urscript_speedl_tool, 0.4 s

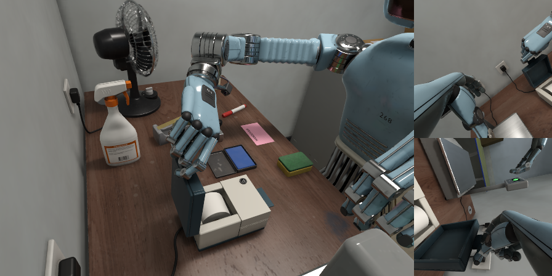R -37 335 348, -61 78 -17, 28 1 -96, 13, tips 17 63 127, 16 115 127, 7 70 81, -9 63 72, -21 61 63. L 234 218 184, 0 100 0, 93 0 37, 108, tips 16 -23 126, 25 -155 127, 6 -155 127, -11 -156 122, -28 -156 103. Camera 572, 3 62 78, 100 -5 0

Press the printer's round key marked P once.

speedl(in_tool([0.125, 0.032, -0.091, -0.28, -0.05, -1.00]), a=5) # right
rq_move(227) # right
set_thumb([0.000, 0.000, 0.000]) # right
set_index([0.000, 0.000, 0.000]) # right
set_middle([0.000, 0.000, 0.000]) # right
set_ring([0.000, 0.000, 0.000]) # right
set_little([0.000, 0.000, 0.000]) # right
speedl(in_tool([0.000, 0.000, 0.000, 0.00, 0.00, 0.00]), a=5) # left
rq_move(0) # left
set_thumb([0.000, 0.000, 0.000]) # left
set_index([0.000, 0.000, 0.000]) # left
set_middle([0.000, 0.000, 0.000]) # left
set_ring([0.000, 0.000, 0.000]) # left
set_little([0.000, 0.000, 0.000]) # left
